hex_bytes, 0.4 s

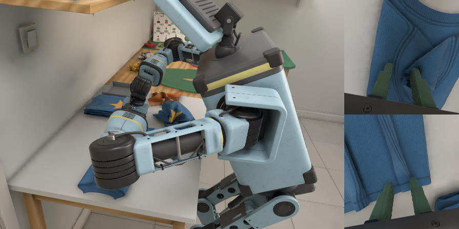R -139 664 1070, -23 97 4, -96 -23 16, 27. L -125 657 750, -18 98 3, -97 -18 15, 30. Base. Camera 691, 4 49 87, 100 -9 0

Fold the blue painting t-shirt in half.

7F972C7D994C80B7F2B647DD6BB7E590580E805B45800800800
